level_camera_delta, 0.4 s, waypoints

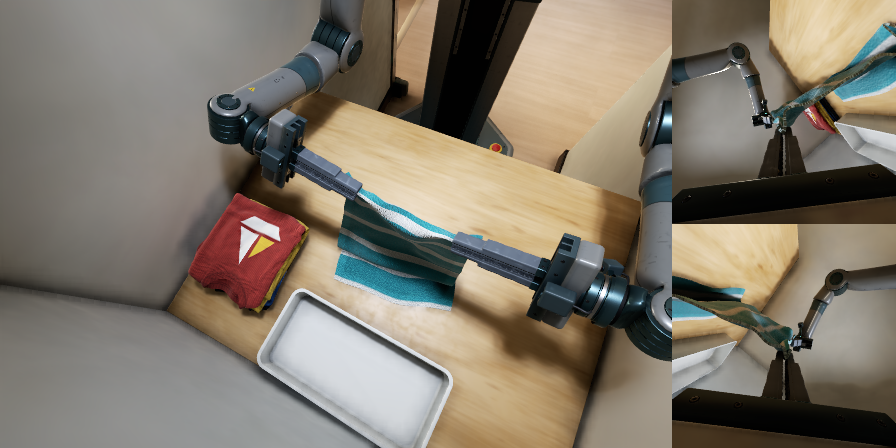R -41 552 252, 84 14 -52, 37 -86 36, 5. L 127 551 149, -85 22 48, -8 84 -53, 5. Camera 812, -12 94 33, 99 12 0

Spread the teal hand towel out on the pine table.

R500500500500500501501 L506500506500481498502
